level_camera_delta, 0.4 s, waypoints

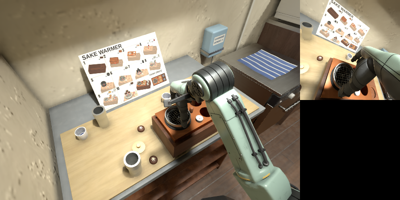R 74 467 393, -1 100 0, -20 0 98, 74, tips 20 -7 149, 19 120 150, 8 52 89, -13 48 79. Base. Camera 651, -5 72 69, 100 7 0

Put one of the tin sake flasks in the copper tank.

R477487480500501499488t500510500i500491500m500500499r500501499 B500500500
